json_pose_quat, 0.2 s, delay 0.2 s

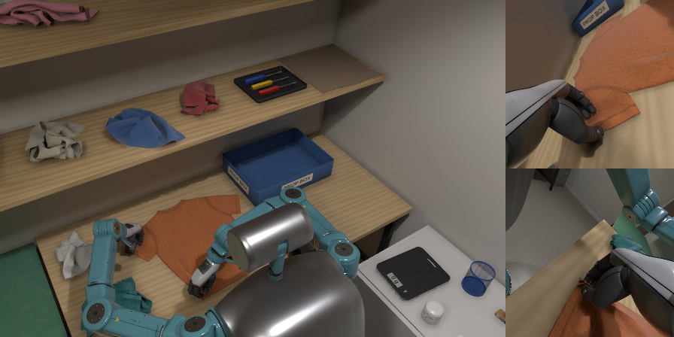R 360 103 13, 0 0 -100, -5 100 0, 0, tips 16 43 120, 20 57 123, 4 58 122. L 654 222 16, 0 0 -100, -64 77 0, 26, tips 15 -25 124, 21 -67 125, 4 -66 125. Base. Camera -441 483 1311, 63 -43 -65, -54 -84 4
{"right": {"position": [0.360, 0.103, 0.013], "rotation": [0.001, -0.026, 1.000, -0.001], "gripper": 0.000, "thumb": [0.016, 0.043, 0.120], "index": [0.020, 0.057, 0.123], "middle": [0.004, 0.058, 0.122]}, "left": {"position": [0.654, 0.222, 0.016], "rotation": [0.001, 0.341, -0.940, 0.001], "gripper": 0.026, "thumb": [0.015, -0.025, 0.124], "index": [0.021, -0.067, 0.125], "middle": [0.004, -0.066, 0.125]}, "base": [0.000, 0.000, 0.000]}

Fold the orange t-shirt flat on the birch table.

{"right": {"position": [0.361, 0.096, 0.010], "rotation": [0.000, -0.026, 1.000, -0.001], "thumb": [0.019, 0.064, 0.110], "index": [0.020, 0.041, 0.116], "middle": [0.005, 0.051, 0.120]}, "left": {"position": [0.658, 0.218, 0.012], "rotation": [0.001, 0.339, -0.941, 0.000], "gripper": 0.013, "thumb": [0.015, -0.033, 0.125], "index": [0.021, -0.060, 0.125], "middle": [0.004, -0.059, 0.125]}}
